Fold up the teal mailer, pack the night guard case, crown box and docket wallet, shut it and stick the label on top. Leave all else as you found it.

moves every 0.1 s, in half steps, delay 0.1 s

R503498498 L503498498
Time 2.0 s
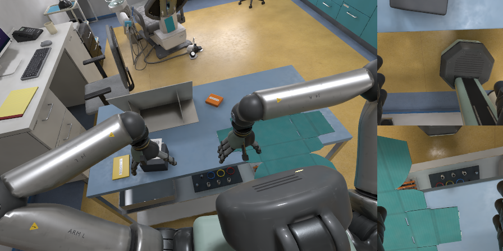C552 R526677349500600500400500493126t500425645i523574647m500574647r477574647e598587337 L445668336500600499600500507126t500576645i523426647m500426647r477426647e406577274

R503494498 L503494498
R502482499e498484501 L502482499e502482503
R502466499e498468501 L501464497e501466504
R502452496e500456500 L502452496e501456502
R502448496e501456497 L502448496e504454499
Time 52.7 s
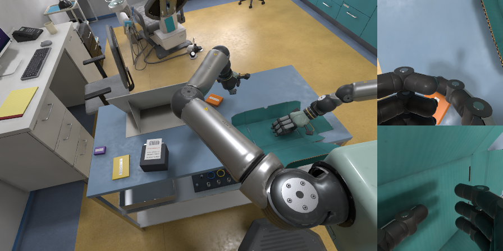C552 R583715397426567490434426487032t500477643i523526646m500525647r477526647e697628376 L534682444531590531482538409000t500500645i523489608m500489608r477489608e486606353

hold
hold
Lt500510503i500497509m500497509r500497509
Lt500533508i500483529m500482529r500482529
Lt500557505i500456538m500456538r500456538
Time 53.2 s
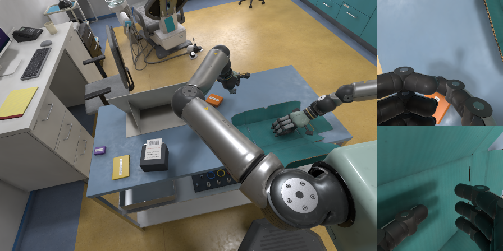C552 R583715397426567491434426487032t500477643i523526646m500525647r477526647e697628376 L534682444531590531482538409000t500501645i523488610m500489610r477489610e486606353

Lt500562499i500447529m500447529r500446529
Rt500464503 Lt500549494i500453511m500454511r500453511
Lt500533492
Lt500517494m500488498
Lr500497499
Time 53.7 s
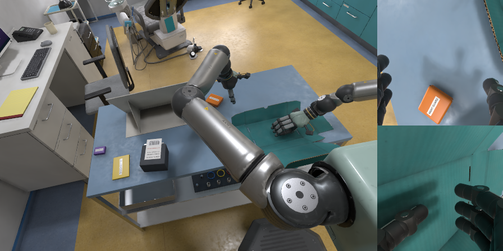C552 R583715397426567491434426487031t500477643i523526646m500525647r477526647e697628376 L534682444531590531482538409120t500568648i523430647m500430647r477429648e486606353

L502504499m500498500
L503532501i500499500
L504566502
L502578499e503536508
Rt500465504 L501572494e502534503
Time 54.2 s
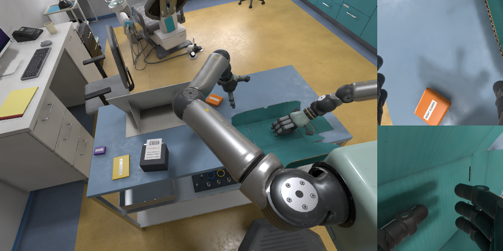C552 R583715397426567491434426487032t500477643i523526646m500525647r477526647e697628376 L535689444531590531482538409126t500575645i523426647m500426647r477426647e487610353

L502562492e501530502
L501560487
L503548479502498499500
Rt500464503 L504532471501498497500
L506518459499498498500
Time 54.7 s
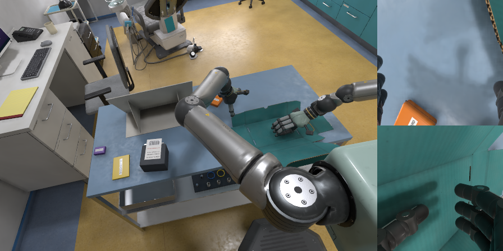C552 R583715397426567491434426487031t500478643i523526646m500525647r477526647e697628376 L535706441531590531482538409126t500575645i523426647m500426647r477426647e486618353

Rt500463503 L508508451499496498500t500501500
L513500448498494497500
Rt500462503 L517496450497492495500
L525490459495488493500e482496481
L534486467494486492500
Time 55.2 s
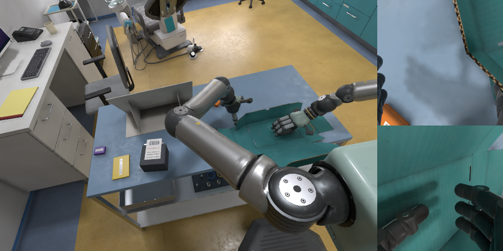C552 R583715397426567491434426487031t500477643i523526646m500525647r477526647e697628376 L537708429532589532487537408126t500575645i523426647m500426647r477426647e478620346

L542484484494486492500
Rt500461502 L548486499494486492500
L551490514494486492500
L547496526494486492500
L539504536495488493500t500501500
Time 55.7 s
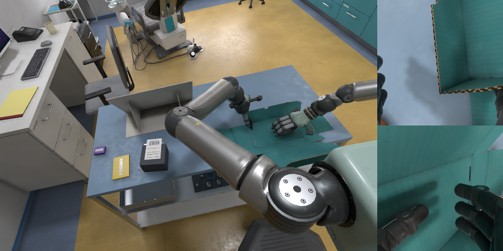C552 R583715397426567491434426487031t500477643i523526646m500525647r477526647e697628376 L549705425535588532503533406126t500576645i523426647m500426647r477426647e479620347

Rt500461502 L534510542497490495500
L525516541499494496500e540508533
Rt500460502e496510501 L520516537
L511512524
L503506512t500498501
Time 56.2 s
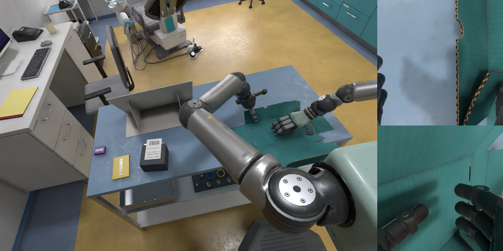C552 R583715397426567491434426487031t500477643i523526646m500525647r477526647e697628376 L558708435536588532511530405126t500578644i523426647m500426647r477426647e489623355

L499504503
Rt500460501 L500500500500500500500t500497501
L500500500
Lt500498500
hold
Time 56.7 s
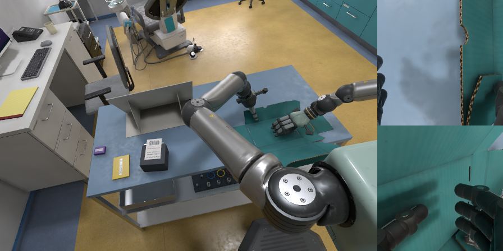C552 R583714397426567491434426487032t500476643i523526646m500525647r477526647e696627376 L558708436536588532511530405126t500576645i523426647m500426647r477426647e491623356

hold
L496480491
L491460480
L488448475
L485446474501502502500
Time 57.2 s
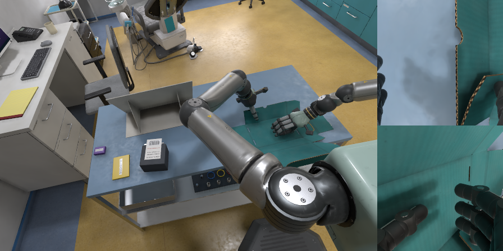C552 R583714397426567490434426487032t500476643i523526646m500525647r477526647e696627376 L558705435536587532511530405126t500575645i523426647m500426647r477426647e488621354

L484444472501504502500
L483442471501506502500t500501500
Rt500461502 L482454459503506501500
L479462444506504498500e450484452
L478480425511504495500e437496432
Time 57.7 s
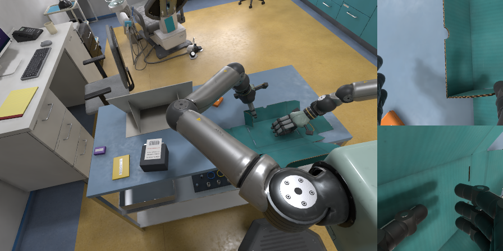C552 R583714397426567490434426487032t500476643i523526646m500525647r477526647e696627376 L553689426536587533507533406126t500576645i523426647m500426647r477426647e479614347

L478494411515504490500e429512410
L479504401515504487500
L478506396517504486500
L478510394517504486500
Rt500462502 L480512393515502487500
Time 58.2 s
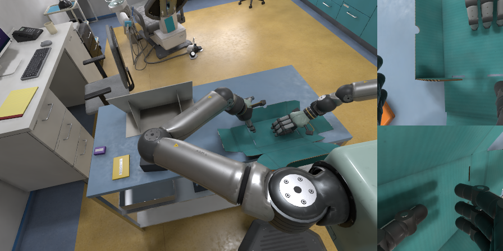C552 R583714397426567491434426487032t500476643i523526646m500525647r477526647e696627376 L547687401545578543508545411126t500576645i523426647m500426647r477426647e460617321

L483512400515502487500
L484518405515504487500
L485528425512504489500
L491540451507502493500
L495554479505502497500
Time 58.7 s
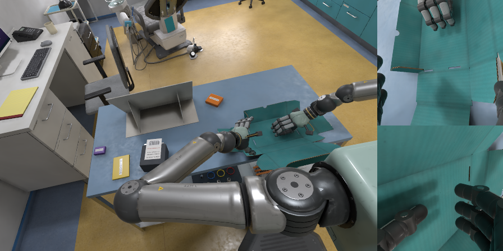C552 R583714397426567491434426486032t500476643i523526646m500525647r477526647e696627376 L542691375554565553512556418126t500576645i523426647m500426647r477426647e452620287

L497560502
L498554518
Rt500463502 L496542529499500498500
L495524542
L492510552e505506543
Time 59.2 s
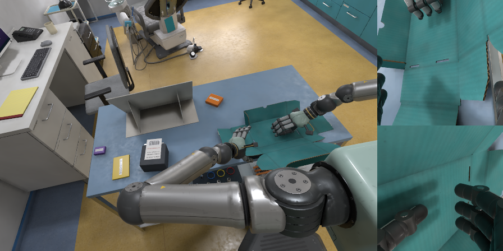C552 R583714397426567491434426487032t500476643i523526646m500525647r477526647e696627376 L541705375556563554513558419126t500576645i523426647m500426647r477426647e453624290

Rt500463503 L492502556498500501500
L493498558
L499492556497500502500
L508484555497500502500t500499500
L522478546496500501500
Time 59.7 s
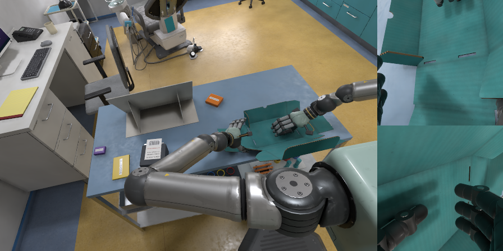C552 R583714397427567491434426487032t500476643i523526646m500525647r477526647e696627376 L539706388556564553512557419126t500576645i523426647m500426647r477426647e454626301

L533472538494500502500
L546474525494500502500
L553478514495500503500t500498501
Rt500463503 L558486504495502503500e515494548
L557494498496502501500e519496545
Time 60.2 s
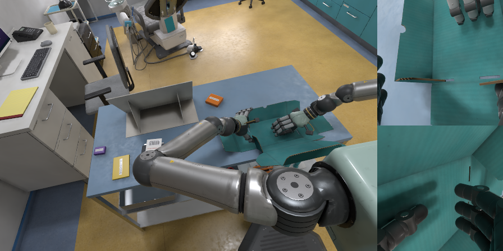C552 R583714397427567491434426487032t500476643i523526646m500525647r477526647e696627376 L548700398555568549510553416126t500576644i523426647m500426647r477426647e458626314

L556506491496500501500t500498501
L555516484496500501500
L546524483t500499501
L538528481
L523520487
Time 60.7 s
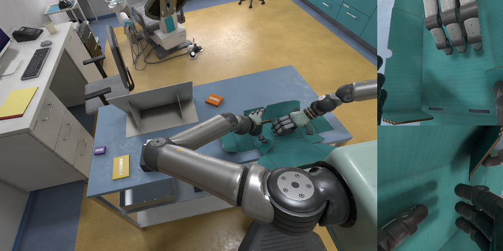C552 R583714397426567491434426487032t500476643i523526646m500525647r477526647e696627376 L563702396555570546509549414126t500574645i523426647m500426647r477426647e463628324

L510510493t500501500
hold
Lt500502499
hold
hold
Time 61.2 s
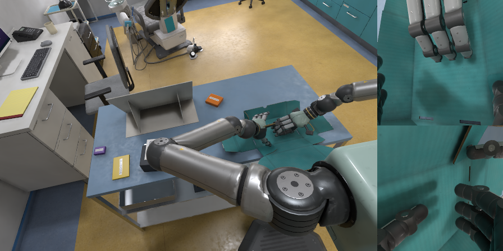C552 R583714397426567491434426487032t500476643i523526646m500525647r477526647e696627376 L566705394555570546509549414126t500574646i523426647m500426647r477426647e464630326

Rt500462502 L501500502t500502499
L501496502
L496480505t500502499
L488460508
L483448511t500502499
L479444512
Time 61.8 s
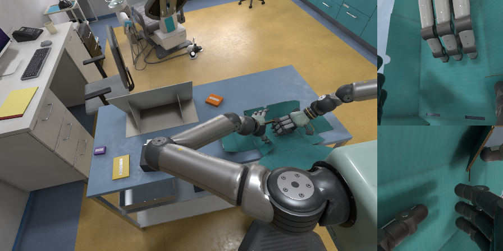C552 R583714397426567491434426487032t500476643i523526646m500525647r477526647e696627376 L565700395555570546509550414126t500576645i523426647m500426647r477426647e463628325

L476442511t500500499e488466486
L473442511502500499500t500499500e488464482
L469448511504502499500
L465456509506508501500
L463470506511514502500
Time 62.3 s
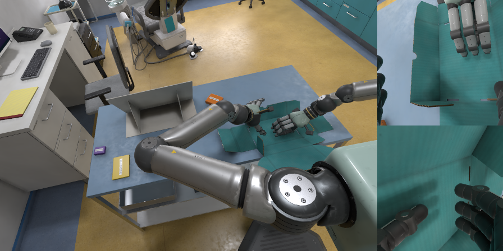C552 R583714397426567491434426487032t500476643i523526646m500525647r477526647e696627376 L558685397556569547509551414126t500576645i523426647m500426647r477426647e460619320

L460484505516520502500
L458496502518526502500
L455502502518530502500
Rt500461502 L454506500518530502500
L454506500521530503500
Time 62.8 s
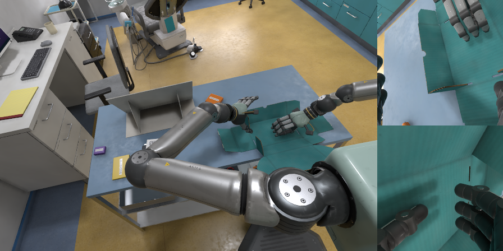C552 R583714397426567491434426487032t500476643i523526646m500525647r477526647e696627376 L545681398565562543489564424126t500576645i523426647m500426647r477426647e456618309

L457506500521530503500
L457506500521530503500
L457506500521530503500
L457504500520530501500
L455504502520530501500
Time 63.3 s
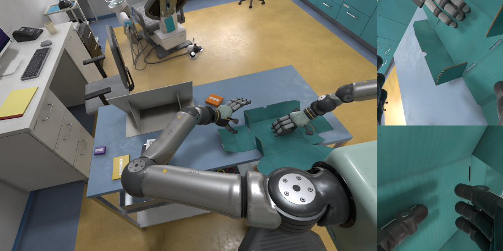C552 R583714397426567491434426487032t500476643i523526646m500525647r477526647e696627376 L533682398575556536468578446126t500576645i523426647m500426647r477426647e454619303

L458506502519530504500
L458504502519530504500
L458504502521530503500
L460508501519528504500e505488525
L462512501518526502500
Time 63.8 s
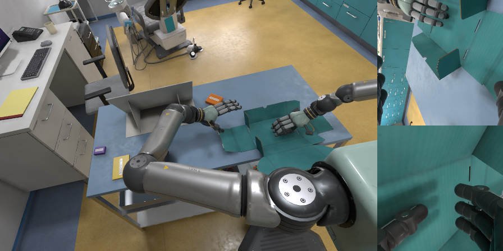C552 R583714397427567491434426487032t500476643i523526646m500525647r477526647e696627376 L522683398582551525456585470126t500576645i523426647m500426647r477426647e455619306

L468522503516522502500
L478540500511516502500
L491556501506510501500
L501568502
L514562503
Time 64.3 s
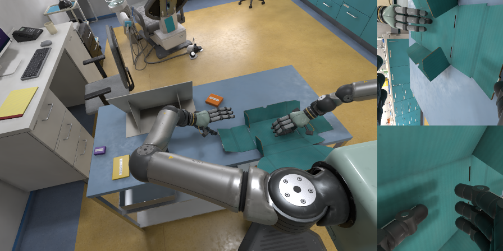C552 R583714397427567491434426487032t500476643i523526646m500525647r477526647e696627376 L514693398585550516451587490126t500576645i523426647m500426647r477426647e457619313

L525552505
L540532509
Rt500460501 L551516511
L553506510501500502500
L551502511
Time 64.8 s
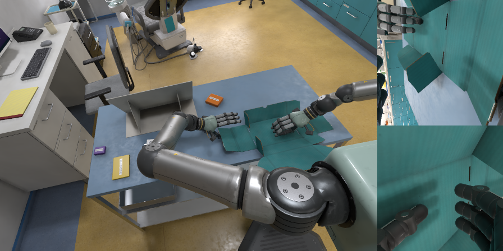C552 R583714397427567491434426487032t500476643i523526646m500525647r477526647e696627376 L523704400585550516451587490126t500576645i523426647m500426647r477426647e460626318

L547498509
L544494508
Rt500461502 L534482508
L528470505
L525458505t500499501e497484499
